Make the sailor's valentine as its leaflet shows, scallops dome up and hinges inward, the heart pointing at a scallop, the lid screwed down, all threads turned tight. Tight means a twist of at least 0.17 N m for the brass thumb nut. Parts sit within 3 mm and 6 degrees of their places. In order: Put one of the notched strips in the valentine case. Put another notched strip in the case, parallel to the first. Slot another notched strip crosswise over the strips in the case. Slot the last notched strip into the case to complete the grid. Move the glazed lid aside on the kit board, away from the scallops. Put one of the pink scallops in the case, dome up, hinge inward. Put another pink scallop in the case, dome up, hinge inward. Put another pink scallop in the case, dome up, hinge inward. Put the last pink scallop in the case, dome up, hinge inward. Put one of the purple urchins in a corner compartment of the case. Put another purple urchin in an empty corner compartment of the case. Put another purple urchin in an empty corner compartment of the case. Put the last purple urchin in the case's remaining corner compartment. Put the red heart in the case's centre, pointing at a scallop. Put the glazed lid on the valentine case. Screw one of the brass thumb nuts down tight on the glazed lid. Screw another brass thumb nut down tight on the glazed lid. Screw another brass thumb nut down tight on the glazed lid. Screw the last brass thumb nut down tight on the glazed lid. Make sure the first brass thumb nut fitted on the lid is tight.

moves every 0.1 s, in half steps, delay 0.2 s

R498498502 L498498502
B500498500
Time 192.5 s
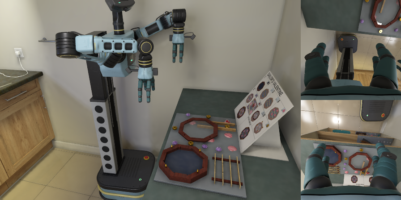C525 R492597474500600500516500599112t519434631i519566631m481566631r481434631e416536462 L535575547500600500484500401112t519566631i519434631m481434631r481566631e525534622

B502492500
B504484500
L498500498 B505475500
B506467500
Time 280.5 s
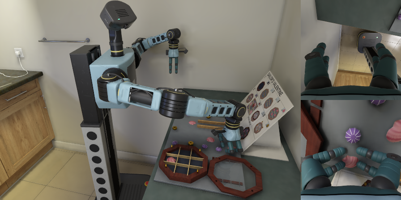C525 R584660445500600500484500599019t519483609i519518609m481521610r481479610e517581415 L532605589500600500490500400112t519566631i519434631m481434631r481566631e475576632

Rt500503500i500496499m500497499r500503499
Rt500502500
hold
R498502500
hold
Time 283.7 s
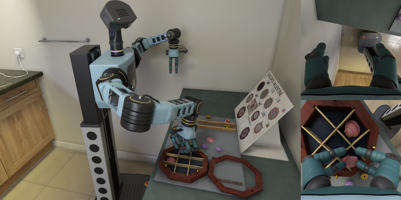C525 R528649433483598489446500584016t519484609i519516609m481520611r481481610e487573386 L532605589500600500490500400112t519566631i519434631m481434631r481566631e475576632

R502522502500504500500r500517487
R500520502m500481485
R498514500r500518487
R498510500m500481484
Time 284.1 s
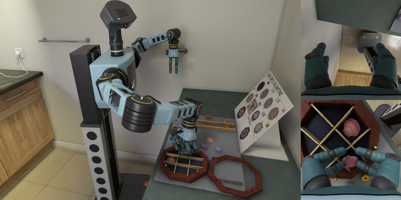C525 R529652433482598489447500585016t519484609i519516609m481519611r481481610e489573386 L532605589500600500491500400112t519566631i519434631m481434631r481566631e475576632

Rm500480484r500518486
R498502500m500480483r500519485
hold
Rm500479483r500520485
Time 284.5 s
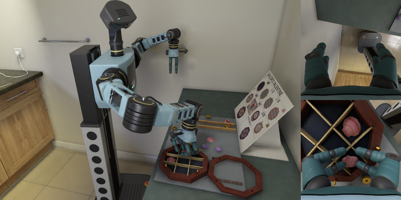C525 R529654433483598489447500585016t519484609i519516609m481519610r481481610e489574386 L532605589500600500490500400112t519566631i519434631m481434631r481566631e475576632

Rm500479482r500520484
Rt500493500i500507500m500484484r500515486
Rm500486484r500513486
Ri500506500
Rm500487486r500512488
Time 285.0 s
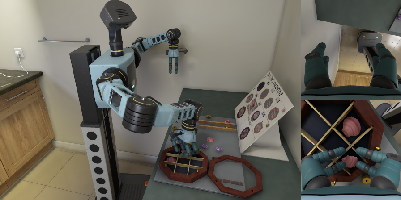C525 R529654433483598489447500585023t519480609i519519609m481519609r481481609e489574386 L532605589500600500490500400112t519566631i519434631m481434631r481566631e475576632

Rt500499500m500488488
Rm500488490r500511491
Rm500489491r500511492
Rm500489492r500510493
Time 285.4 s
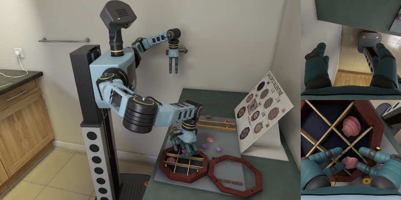C525 R529654433483598489447500585030t519477609i519523609m481519606r481480606e489574387 L532605589500600500490500400112t519566631i519434631m481434631r481566631e475576632

Rm500490493r500510494
Rm500490494r500509494
Rm500491495r500509495
Rr500508496
Rm500492496r500508497
Rm500493497r500507497
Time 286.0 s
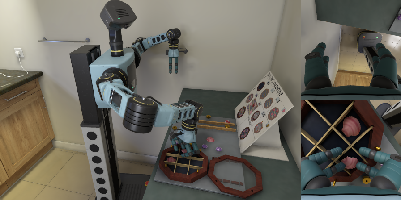C525 R529654433483598489447500585031t519476609i519523609m481520606r481480606e489574387 L532605589500600500490500400112t519566631i519434631m481434631r481566631e475576632

Rr500507497
Rm500494498r500506498
Rm500495498r500505498
Rm500495498r500505498
Rm500496499r500504499
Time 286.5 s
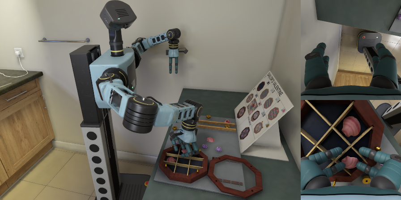C525 R529654433483598489447500585031t519476609i519523609m481520607r481480607e489574387 L532605589500600500490500400112t519566631i519434631m481434631r481566631e475576632

Rm500497499
Rr500503499
Rm500498499r500502499
Rm500499500
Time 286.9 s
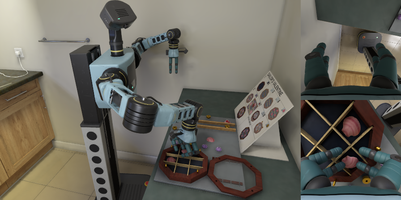C525 R529654433483598489447500585031t519476609i519523609m481520608r481480608e489574387 L532605589500600500490500400112t519566631i519434631m481434631r481566631e475576632

Rr500501499
Rm500501500r500500499
hold
Rm500501500r500499500
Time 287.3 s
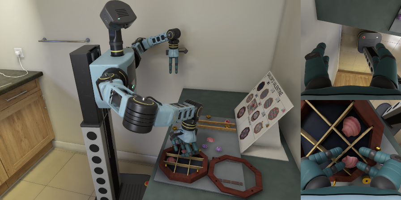C525 R529654433483598489447500585031t519476609i519523609m481520608r481479608e489574386 L532605589500600500490500400112t519566631i519434631m481434631r481566631e475576632

Rm500502501
Rr500499501
Rm500503501r500498501
hold
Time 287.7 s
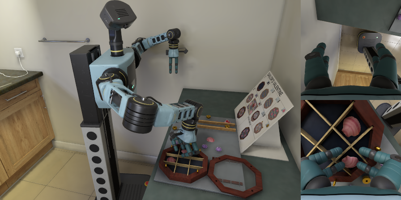C525 R529654433483598489447500585031t519476609i519523609m481521608r481479608e489574386 L532605589500600500490500400112t519566631i519434631m481434631r481566631e475576632

Rm500504502r500498501
Rr500497501
Rm500504502r500497502
R498498500m500505502
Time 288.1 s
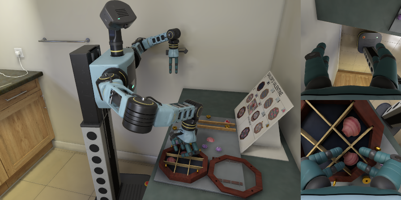C525 R529654433483598489447500585031t519476609i519523609m481521608r481479608e489574386 L532605589500600500490500400112t519566631i519434631m481434631r481566631e475576632

Rr500496502
R498496500
R500496500m500505502
R500496500
Rm500504502r500496501
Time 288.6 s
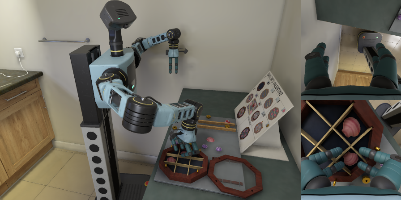C525 R529654433483598489447500585031t519476609i519523609m481523609r481477609e489574386 L532605589500600500490500400112t519566631i519434631m481434631r481566631e475576632

hold
hold
hold
Rr500496501
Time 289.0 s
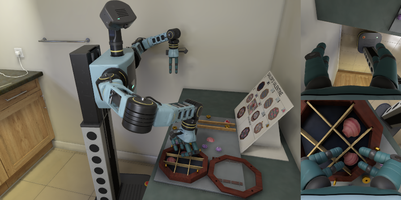C525 R529653433482598489447500585031t519476609i519523609m481524609r481477609e489574386 L532605589500600500490500400112t519566631i519434631m481434631r481566631e475576632

R500496502t500497502i500504502m500507503r500492503
R500490502m500508504r500491503
R500482500t500497502i500503502m500508504r500491504
R500472500m500507503r500493503e498484500
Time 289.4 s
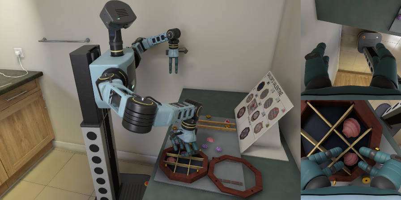C525 R529653433482598489447500585034t519475610i519525610m481525610r481476610e489574386 L532605589500600500490500400112t519566631i519434631m481434631r481566631e475576632

R502466502500494500500m500503500r500498500
R519468510502468498500m500499499r500501499
R540476518504436496500m500498498r500502498
R561486528505406493500
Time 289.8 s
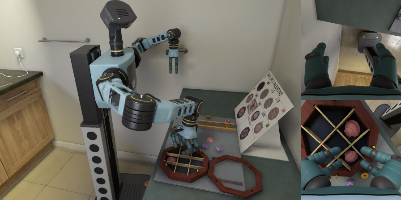C525 R529649433483598489446500584038t519473611i519527611m481529613r481471613e488572386 L532605589500600500491500400112t519566631i519434631m481434631r481566631e475576632

R574492535509390493500m500499499
R579498542512382495500
R583500546512380495500e548494535
R581502550512378497500e550494541
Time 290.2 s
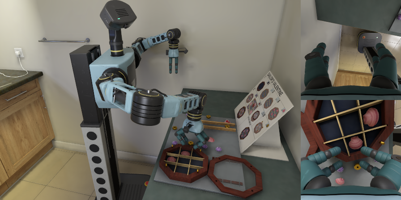C525 R540646438493599486410499543038t519473611i519527611m481527612r481473611e494570390 L532605589500600500490500400112t519566631i519434631m481434631r481566631e475576632

R584504552512378499500
R582508556512378501500
R582512558512380503500
R576518561512382503500
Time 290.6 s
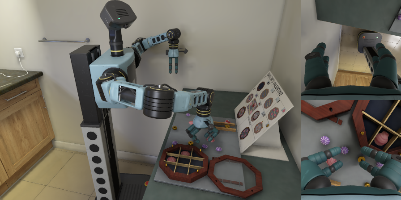C525 R555647448501600491404498472038t519473611i519527611m481527612r481473611e503570397 L532605589500600500491500400112t519566631i519434631m481434631r481566631e475576632

R570524559510388503500
R553532549508412503500
R536534535506438501500
R518524516504468500500
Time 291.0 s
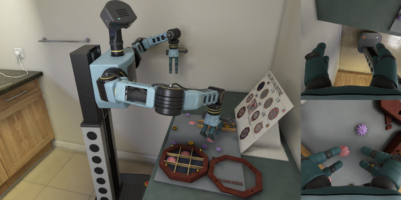C525 R568650458500600498444499417038t519473611i519527611m481527612r481473611e512574408 L532605589500600500490500400112t519566631i519434631m481434631r481566631e475576632

R507512505
hold
hold
hold
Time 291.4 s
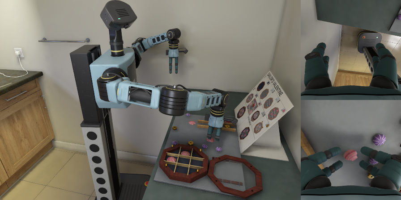C525 R571654462500600500462500408038t519473611i519527611m481527612r481473611e516577413 L532605589500600500490500400112t519566631i519434631m481434631r481566631e475576632

R500514498
R500526496500502500500
R500532496
R498526496
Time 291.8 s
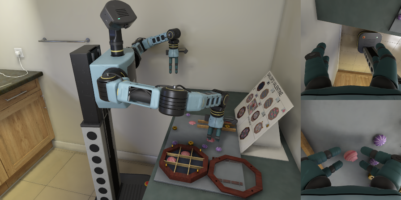C525 R571655462500600500462500408038t519473611i519527611m481527612r481473611e516578413 L532605589500600500491500400112t519566631i519434631m481434631r481566631e475576632

R498518498
R498512498
hold
hold
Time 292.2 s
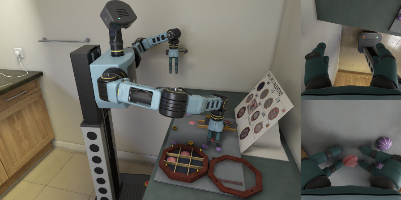C525 R572659462500600500461500408038t519473611i519527611m481527611r481473611e516580414 L532605589500600500490500400112t519566631i519434631m481434631r481566631e475576632

hold
R498508498t500504498i500496498m500496498r500504498
Rt500510498i500490498m500490498r500510498
R498508498t500510498i500490498m500490498r500510498
Rt500502498i500496498m500496498r500503498
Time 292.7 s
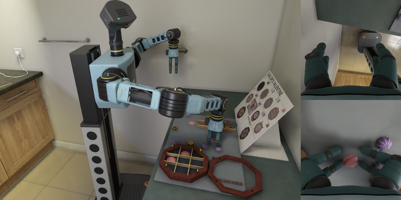C525 R572660462500600500461500408034t519475610i519526610m481526610r481475610e516580414 L532605589500600500490500400112t519566631i519434631m481434631r481566631e475576632

Rt500501498i500496497m500495497r500504497
hold
Ri500498499
hold
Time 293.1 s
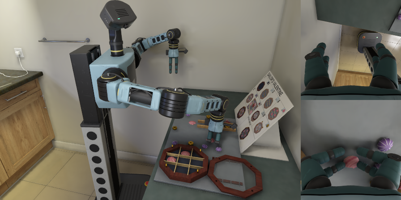C525 R572660462500600500461500408020t519481608i519518608m481521608r481479608e516580414 L532605589500600500490500400112t519566631i519434631m481434631r481566631e475576632

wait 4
R498496498
R498488498
R498480498
R496472496
R491460487500504498500
R481450472498510496500e481466470 Le502498500
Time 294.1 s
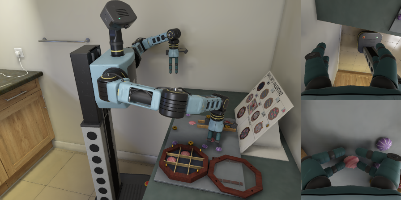C525 R572659462500600500461500408018t519482607i519517607m481521609r481479609e516580414 L532605589500600500491500400112t519566631i519434631m481434631r481566631e475576632

R464448441495522494500
R447452413495534492500
R433464392493542491500
R426476383491546489500
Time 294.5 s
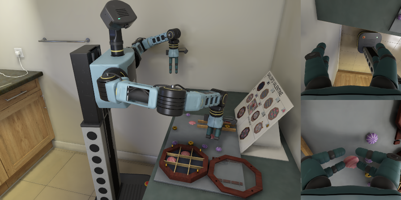C525 R569651457502600499456500410018t519482607i519517607m481521609r481479609e513575409 L532605589500600500491500400112t519566631i519434631m481434631r481566631e475576632

R424488379489546489500
R424494379489548491500
R426502385489546493500
R431506396489542493500
